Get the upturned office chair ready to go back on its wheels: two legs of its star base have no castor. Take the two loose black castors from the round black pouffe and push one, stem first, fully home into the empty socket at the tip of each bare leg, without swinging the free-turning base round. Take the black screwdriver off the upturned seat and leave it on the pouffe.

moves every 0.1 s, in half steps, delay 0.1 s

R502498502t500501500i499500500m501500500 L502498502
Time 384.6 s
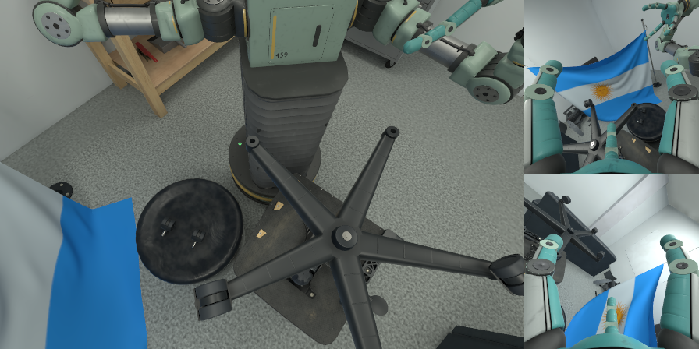C564 R447548377550507414421463451142t500418647i571541647m429541647e379595399 L553543346403507478478494597142t500582647i571459647m429459647e639602367

R500502494502500498500t500509500i492496500m508496500 L509498509
R497506480508502495500t500512500i490494500m510494500 L523498518
R491514461515504491500t500511500i491494500m509494500 L544498531
R486522443521508487500t500508499i491495499m509495499 L563498545
R477532430527510482500t500506500i491495500m509495500 L582498558
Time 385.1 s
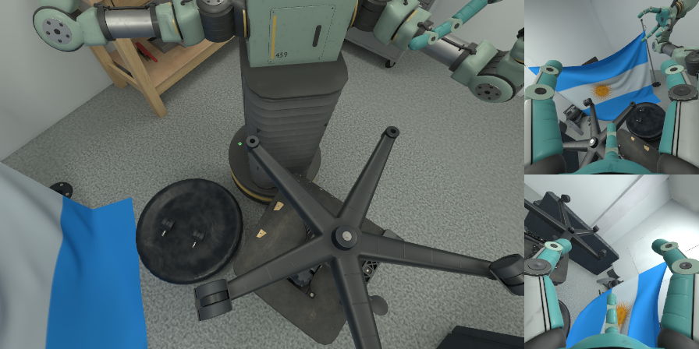C564 R445550372550510414419468450123t500430647i560535647m440535647e380595396 L557543349403507478478493597142t500582647i571459647m429459647e641603369

R470540418532512478500t500505500i491495500m509495500 L595498567
R462546415536514477500t500506500i490494500m510494500 L603498572
R458550415538518475500t500507500i490494500m510494500 L605498574
R452554418538520475500t500508500i491495500m509495500 L595498569
R447556422538522475500t500508500i496498500m504498500 L584498562
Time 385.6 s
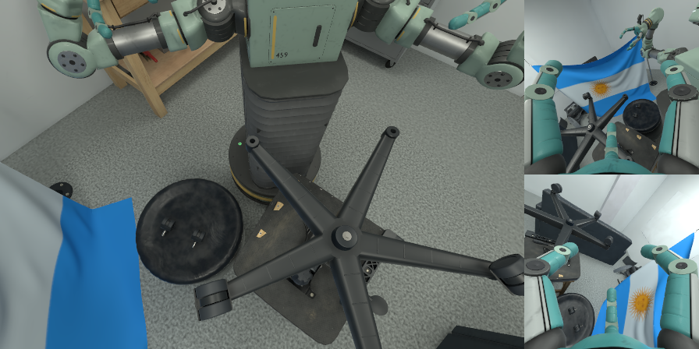C564 R438560354544524414412495453095t500440647i546527647m454527647e384604384 L578543363403507478477493597142t500582647i571459647m429459647e653606383

R445558426536522475500t500508500i497498500m503498500 L565498549
R443560430536524475500t500508500 L548498536
R441562432534524476500t500501500i492495499m508495499 L526498522
R441566434534526476500t500513498i478487495m522487495e498542528 L513498511
R445568434534528476500t500505499i494497499m506497499e496538532
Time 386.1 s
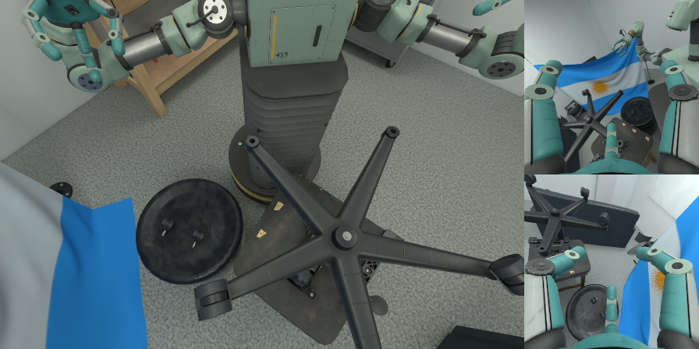C564 R426574338537539416407523470078t500450647i539523646m461523646e385616384 L590543371403507478478493597142t500582647i571459647m429459647e659607394

R453572432534530476500t500501500i506503501m494503501e498536524
R461576433532530476500e503532514
R469582430530530478500i509505501m491505501e505532510
R475588428530530478500 L500498502
R481592426530532478500e506524506
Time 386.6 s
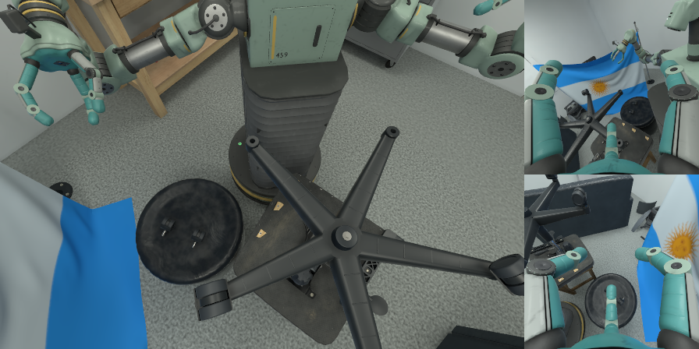C564 R416591323528554420410543498079t500452647i541523647m459523647e385624388 L590544371403507478478493597142t500582647i571459647m429459647e659607394

R489596425528534478500e510526497
R495600425528534480500e508520497
R501604424525536482500e506512494
R508606422525536482500e500498496
R512608423523538482500e503496488
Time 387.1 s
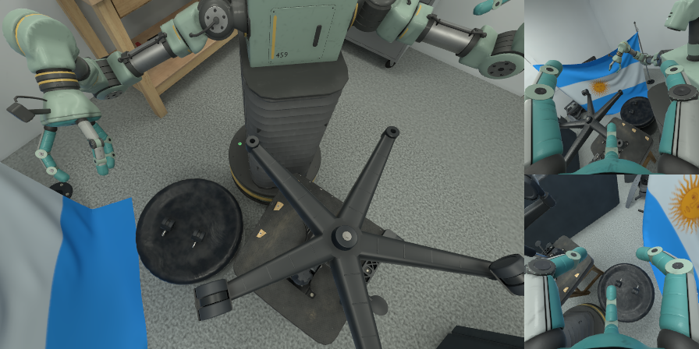C564 R414613306518566427421554530080t500452647i542524647m458524647e387629388 L590543371403507478478493597142t500582647i571459647m429459647e659607394

R516610423523538482500e506494478
R519610429521538481500e510494469
R521610435521540483500e515498463
R524606448519540485500e519506461
R527602460519542485500e521506459
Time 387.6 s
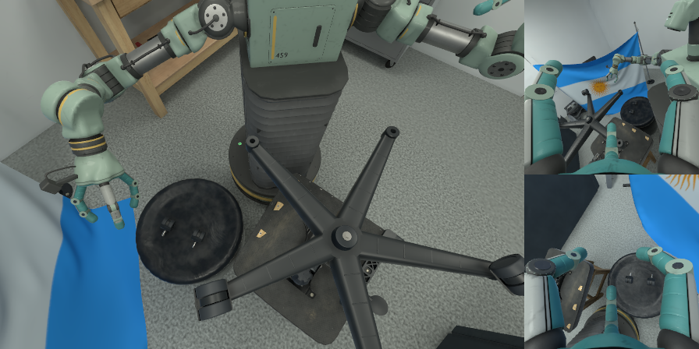C564 R418638290508577437442555560080t500452647i542524647m458524647e388628384 L590543371403507478478493597142t500582647i571459647m429459647e659607394

R530598476519542485500e521508463
R531594490519542487500e518506467
R533588510517544487500e514506477
R536582529517544489500e509502485
R542576555515544489500e500494496
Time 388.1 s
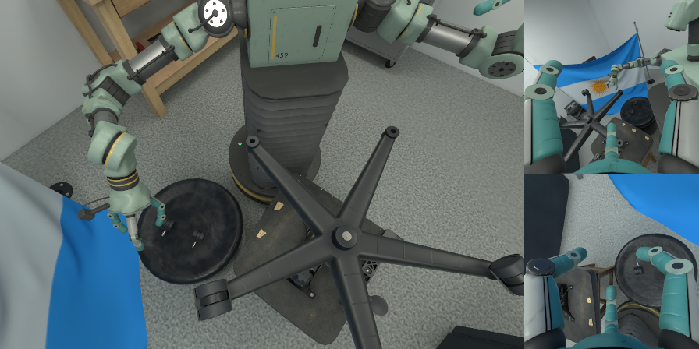C564 R425662288496586449473548583080t500452647i542524647m458524647e392629377 L590544371403507478478493597142t500582647i571459647m429459647e659607394

R544570579515544491500e498496504
R547570596515546493500e495500508
R545574599515546493500e500498500
R540584587515546493500e501486488
R531594572512546495500e506480476
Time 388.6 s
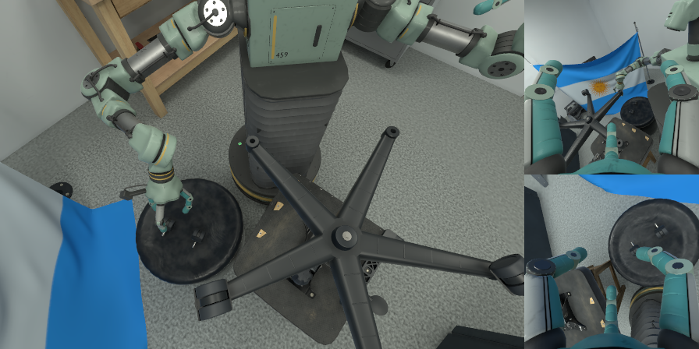C564 R434679306486591461505540592080t500452647i542524647m458524647e391628377 L590543371403507478478493597142t500582647i571459647m429459647e659607394

R520596552510540497500e510480469
R510592531508532497500e516494469
R501578512506522498500e518508475
R496560500504516498500e515516483
R496536496
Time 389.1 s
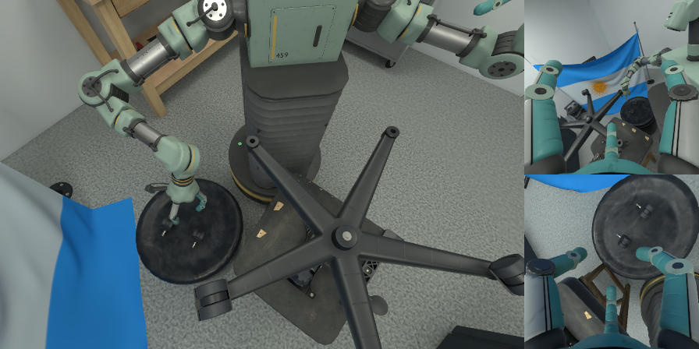C564 R436696313480593470526535590080t500452647i542524647m458524647e393626373 L590544371403507478478493597142t500582647i571459647m429459647e659607394

hold
hold
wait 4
R500496504 L500496504
R500494504
hold
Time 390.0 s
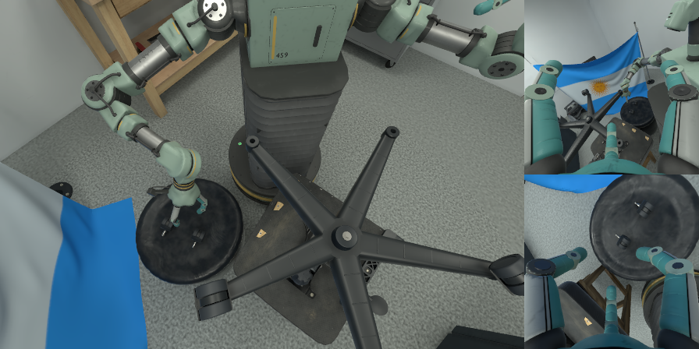C564 R436700312479594471528534590080t500452647i542524647m458524647e394628372 L590543371403507478478493597142t500582647i571459647m429459647e659607394

hold
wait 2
R500500500 L500500502
R500508500e502510496 L500508502e497512492
R500520502e502522496 L500518502e497524492
R500534502e502536498 L498532502e497536492
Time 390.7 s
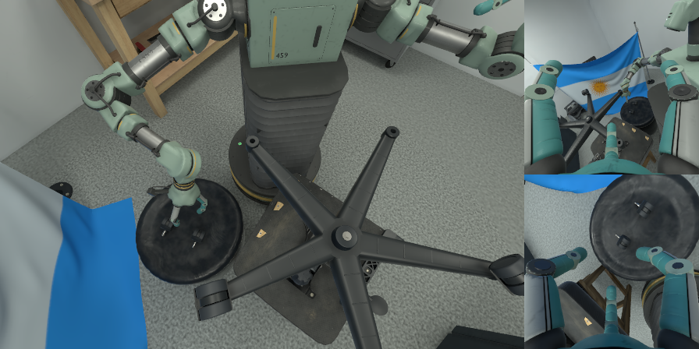C564 R436701312479593471528534590080t500452647i542524647m458524647e394629372 L590545371403507478478493597142t500582647i571459647m429459647e658609393

R500544502e502546498 L498542502e498546498
R500554502e504554498 L498554504e500558500
R500558502e504558498 L500558504e500562502
R500554502e502556498 L500554504e500558502
R500552500e502556498 L500552502e500556500
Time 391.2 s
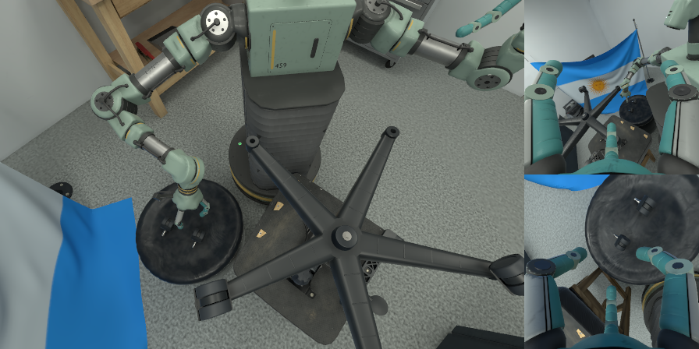C564 R436711312479594471528534590080t500452647i542524647m458524647e395637372 L590555371403507478478493597142t500582647i571459647m429459647e658618394

R500550500e502554498 L500552502e500554500
R500548502e502552498 L500550502e498552498
R500546502e502550498 L500546502e498550498
R500544502e502548498 L498544504e498548498
R500542502e500546498 L498540504e500544498
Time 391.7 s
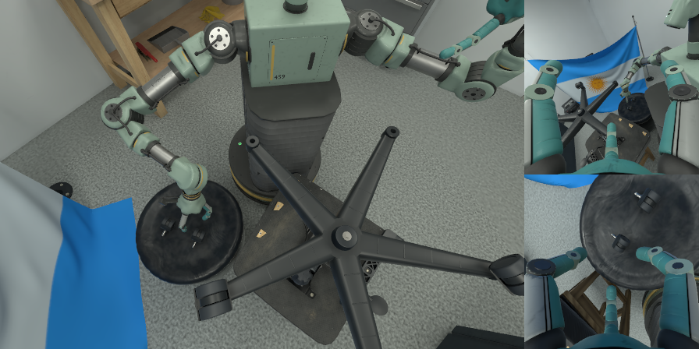C564 R436723312479594471528534590080t500452647i542524647m458524647e395648372 L590566371403507478478493597142t500582647i571459647m429459647e658629394

R500544500e500550498 L498544504e500548498
R500548502e500554498 L500548502e500552498
R498556502e502558498 L500556502e500560498
R500556502e502558498 L500556502e500560500
R500554500e502556498 L500554502e500558500
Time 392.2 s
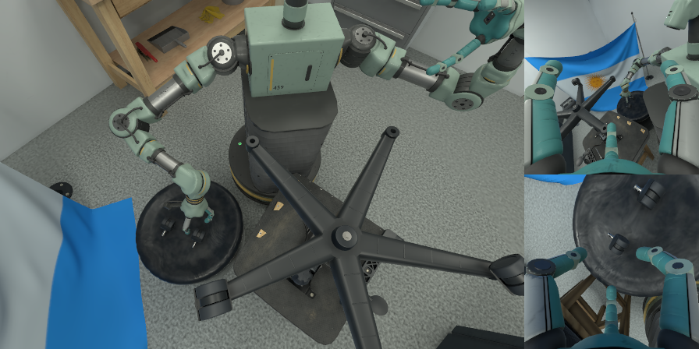C564 R436734312479593471528534590080t500452647i542524647m458524647e395659372 L590577371403507478478493597142t500582647i571459647m429459647e659640394

R500550500e502554498 L500550502e500554498
R500546500e502552498 L500548502e498552498
R500544502e502550498 L500546502e498550498
R500544502e502548498 L500544502e500548498
R500544502e500548498 L500544502e500546498
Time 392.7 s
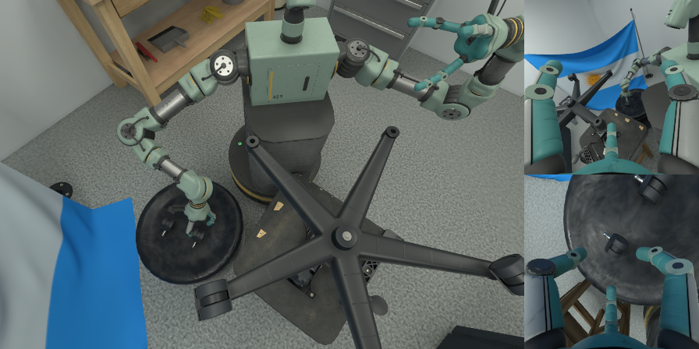C564 R436746312479594471528534590080t500452647i542524647m458524647e395673372 L590590371403507478478493597142t500582647i571459647m429459647e658653394

R500546500e500550498 L500546502e500548498
R500544500e500550498 L500544504e498546496
R500536502e500546498 L498536504e498540494
R500524502e500534498 L498524502e498530494
R500512502 L498512502
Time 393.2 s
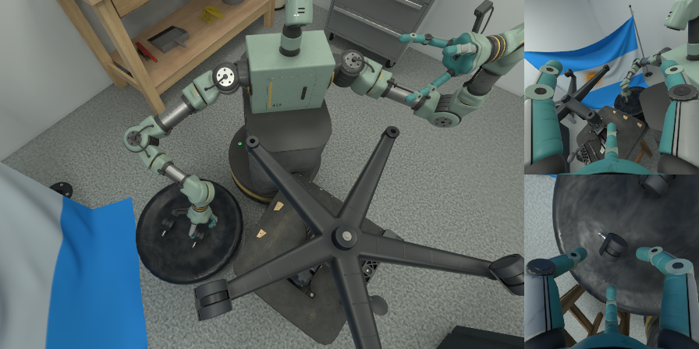C564 R436754312479593471528534590080t500452647i542524647m458524647e395681372 L590598372403507478478493597142t500582647i571459647m429459647e658661393

L500504502
hold
hold
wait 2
E498494
E492474
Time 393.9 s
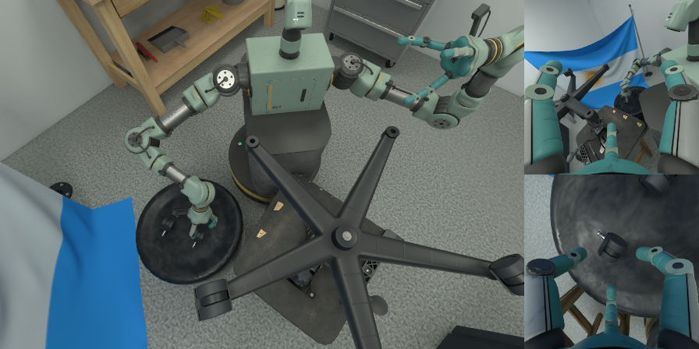C564 R436755312479593471528534590080t500452647i542524647m458524647e394683372 L590599371403507478478493597142t500582647i571459647m429459647e658663393

E484445
E478422
E477419
E482439
hold
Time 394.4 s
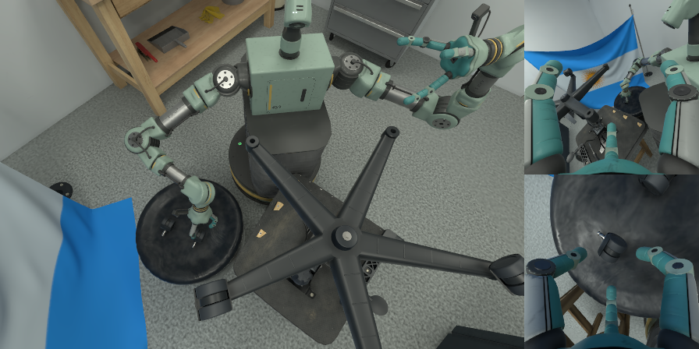C564 R436755312479593471528534590080t500452647i542524647m458524647e394683372 L590599371403507478478493597142t500582647i571459647m429459647e658663393

hold
hold
hold
hold
hold
R496508494500502500500
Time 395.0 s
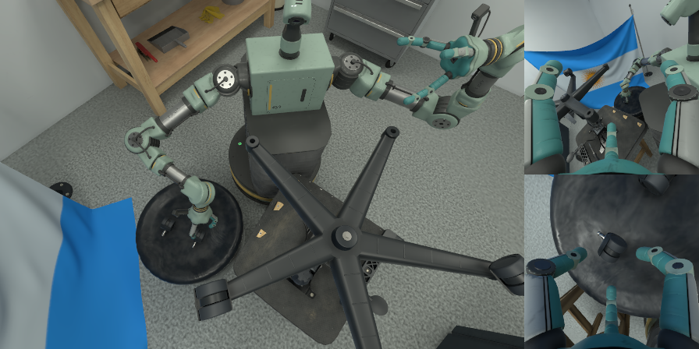C564 R436755312479593471528534590080t500452647i542524647m458524647e394683372 L590599371403507478478493597142t500582647i571459647m429459647e658663393

R492520488
R487536478500504500500
R485544473500504500500t500504500i496498500m504498500
R485550473500504500500t500505499i493496499m507496499
R483552477498504500500t500503500i497499500m503499500
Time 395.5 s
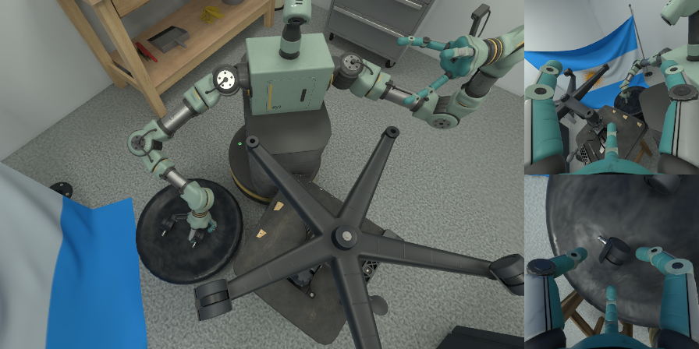C564 R434762309479594472530533589077t500454647i540523647m460523647e396686371 L590599371403507478478493597142t500582647i571459647m429459647e658663393

R487548480498502500500t500505500i496498500m504498500
R487542486i496498501m504498501
R492532490t500505500
R494524494i497498500m503498500
R496514496t500511498i487493497m513493497
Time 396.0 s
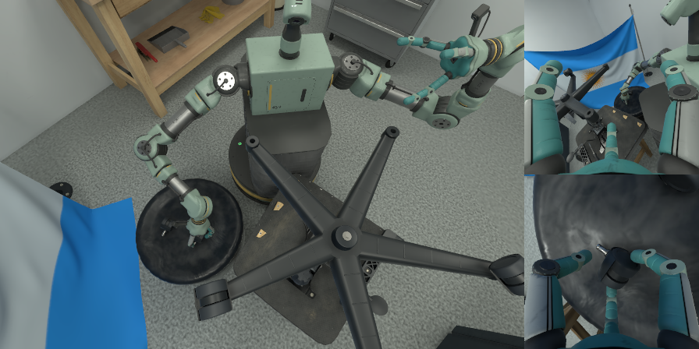C564 R431772305478594472531534589062t500461646i534519647m466520647e399692370 L590599371403507478478493597142t500582647i571459647m429459647e658663393

Rt500504500i495497499m505497499
Rt500500501i501501500m499501500
Rt500501501i501502500m499502500
Rt500511500i500501500
Rt500512500i500501500m500501500
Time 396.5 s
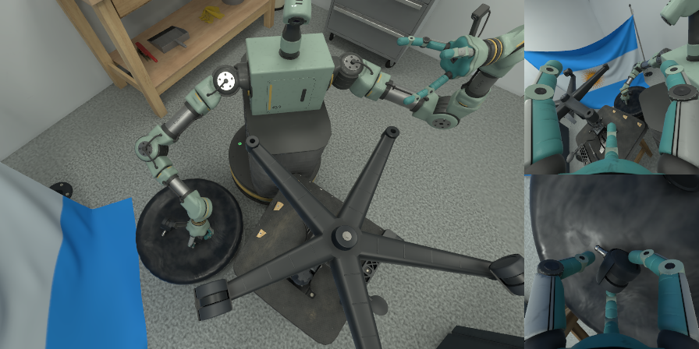C564 R431773304478593472531534589056t500465647i532518646m468518646e400692370 L590599372403507478478493597142t500582647i571459647m429459647e658663393

Rt500512500
Rt500501500i498499500m502499500
Rt500504497i489494497m511494497
Rt500510494i480489493m520489493
Rt500516492i474486489m526485489
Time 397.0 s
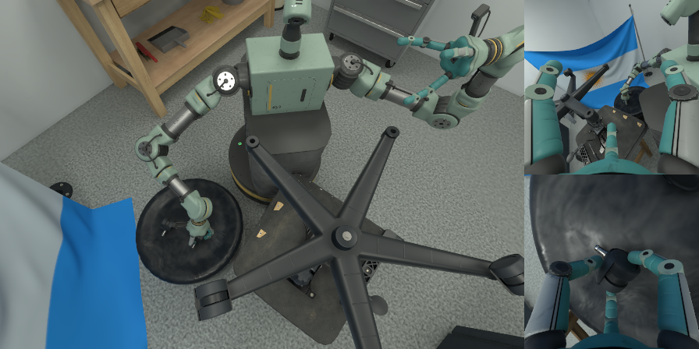C564 R431773304478593472531534589045t500478645i531516646m470516646e400692370 L590599371403507478478493597142t500582647i571459647m429459647e658663393

hold
Rt500510495m524490490
hold
Rm525491490
R500494500
R500484500
R500468500
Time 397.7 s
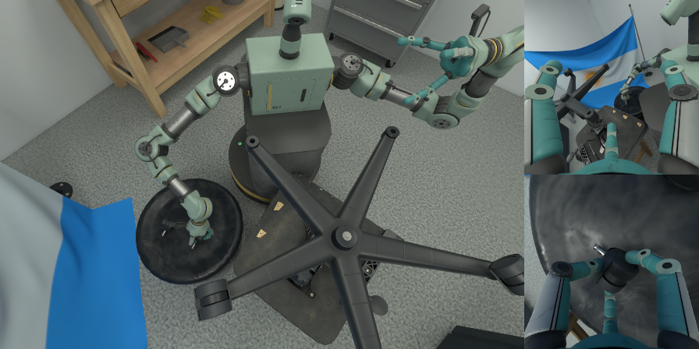C564 R431773304478593472531534589040t500482643i530514645m471513645e400692370 L590599371403507478478493597142t500582647i571459647m429459647e658663393

R500450502
R500438502
R500442502
R500452500
R500472502
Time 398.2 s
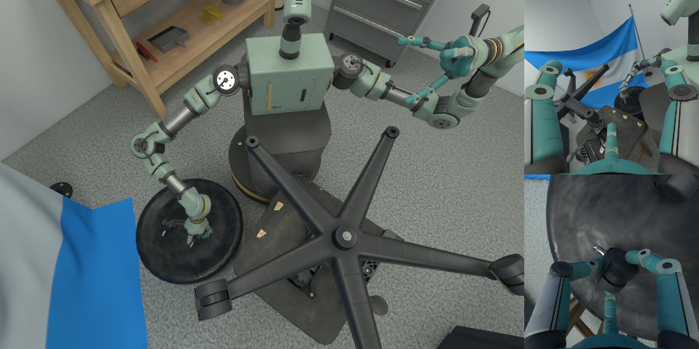C564 R431764304478593471531534589040t500482643i530514645m471514645e397688370 L590599372403507478478493597142t500582647i571459647m429459647e658663393

hold
Ri474490489
hold
hold
R498480500500502496500 L510488494
R498460500498506490500m526492489 L523478483
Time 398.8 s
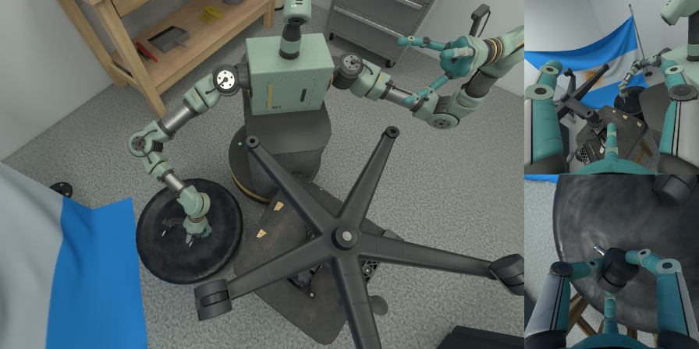C564 R431760305479594472532534589039t500482643i530514645m471514645e397686370 L590599371403507478478493597142t500582647i571459647m429459647e658663393

R498432502495512482500 L541462470
R500414504495516476500 L555450462
R502392506495520470500 L568438451
R504378508495522466500 L574430447
R508368512495524462500 L572434447
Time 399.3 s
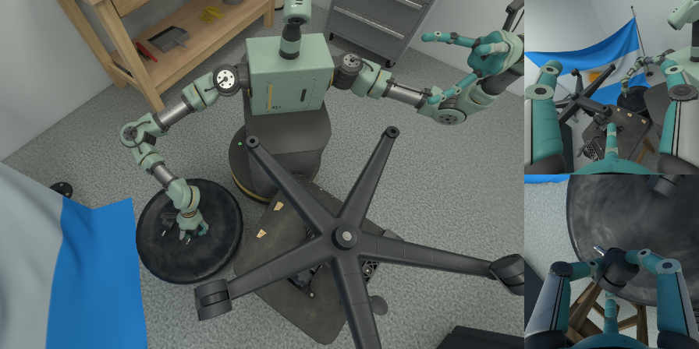C564 R431745305490595470545531584039t500482643i530514645m471514645e392680374 L601590363403507479478493597142t500582647i571459647m429459647e658655392

R513364516496524460500 L560442456
R515362519498526460500t500509496i473491489 L547456466
R519364523500526460500 L533468477
R523364525500526460500 L520480487
R525366529502524460500
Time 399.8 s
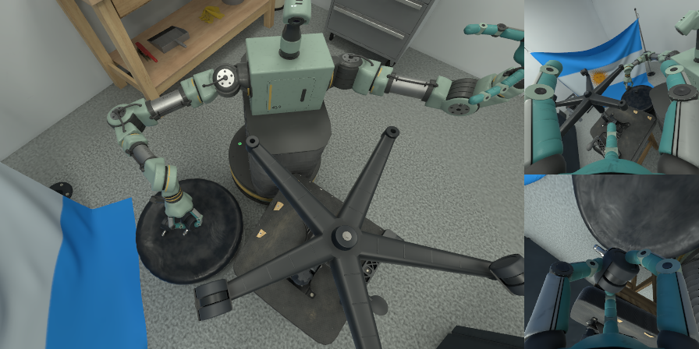C564 R435716308512594468567516572039t500482643i530514645m471514645e385668382 L612580355403507479478493597142t500582647i571459647m429459647e655641390

R527368531504524460500
R529370533506522460500i473492489
R529370533508522460500
R529368533510522460500
R529368533510522460500
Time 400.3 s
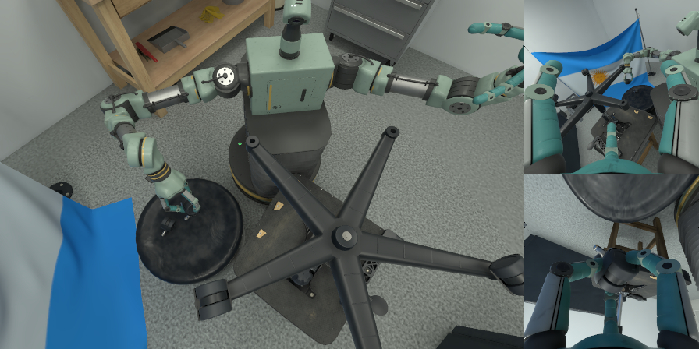C564 R442688315533589468580491559039t500482643i530514646m471514645e383661387 L613579354403507478478493597142t500582647i571459647m429459647e655639390

R531370533512522459500
R531370533514520459500m526492489e505484482
R531370533514518459500
R531370533516518459500
R531370535517518461500
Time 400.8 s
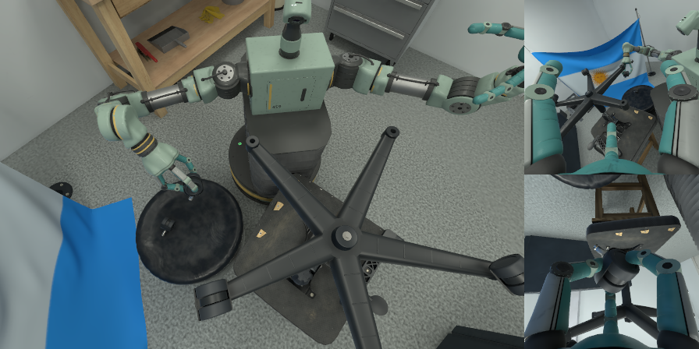C564 R450657322556577469581459542039t500482643i530514646m471514645e384656383 L613579354403507478478493597142t500582647i571459647m429459647e655640390

R531372533521518461500
R529370533521516461500
R531370533521514461500t500508496
R531370533523514461500
R533372533523512461500
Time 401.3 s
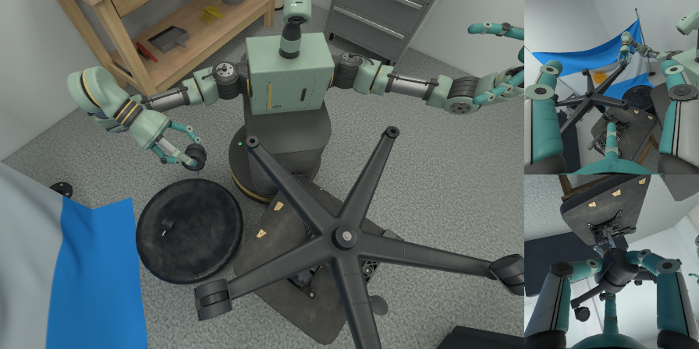C564 R456632329571565472571434526039t500482643i530514646m471514645e388653375 L613579354403507478478493597142t500582647i571459647m429459647e655640390

R537374531525512461500i472492488
R547382528525510461500
R561394524527510463500m527493489
R583420515527508465500
R598446504525506467500
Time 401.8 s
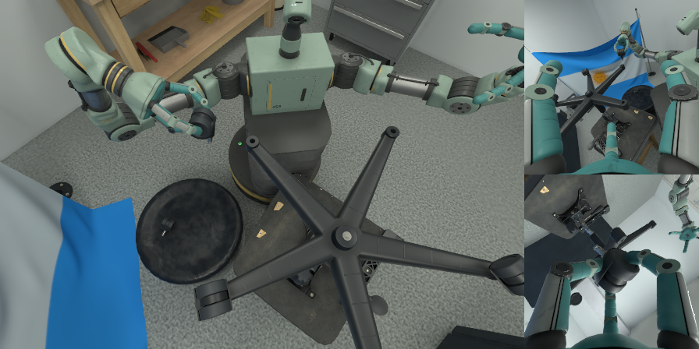C564 R467606335584548476551414506039t500482643i530514645m471514645e397644363 L613579354403507478478493597142t500582647i571459647m429459647e655640390

R600476496519504473500t500508497
R588496491513502481500
R564508492508502490500
R544508494504500494500
R524506497
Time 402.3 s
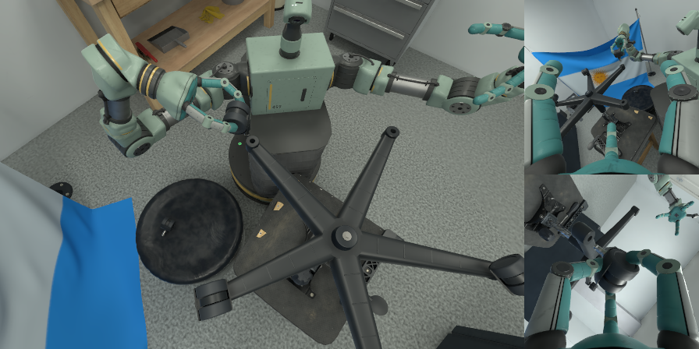C564 R486603333590538479537407494039t500482643i530514645m471514645e408645351 L613580354403507478478493597142t500582647i571459647m429459647e655640390

hold
R502500502500500498500
Rt500507496
hold
hold
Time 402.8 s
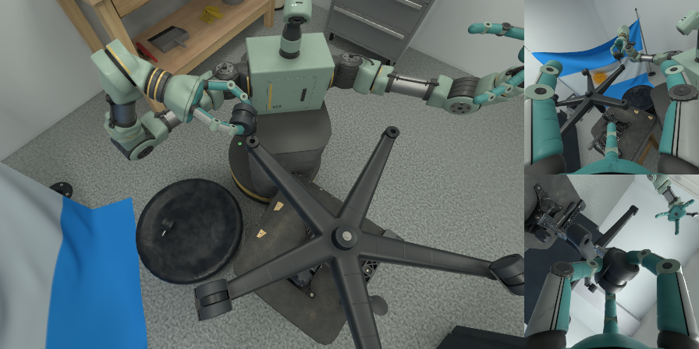C564 R488603333591536479536407493039t500482643i530514645m471514645e409647349 L613579354403507478478493597142t500582647i571459647m429459647e655640390

R498506502t500507497
R496514500
R496518500
R496514502i471492488
hold
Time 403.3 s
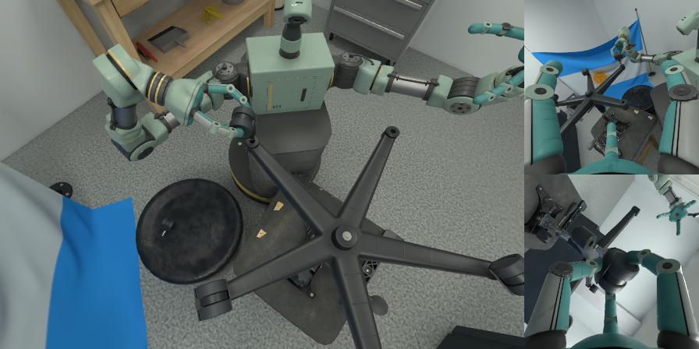C564 R487606333591536479536407493040t500482643i530514645m471514645e409649349 L613579354403507478478493597142t500582647i571459647m429459647e655640390

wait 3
R500498500
hold
R500502500
R500506502
R500508502
